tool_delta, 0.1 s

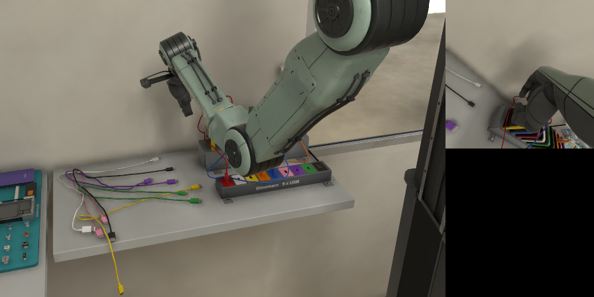R -106 581 1313, 23 96 13, -25 -7 97, 6, tips 22 38 128, 24 74 131, 8 52 89, -14 49 80. Camera 1612, 0 47 88, 100 1 0

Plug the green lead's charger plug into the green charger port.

R517498523505526505501t500499501i500500500m500500500r500500500
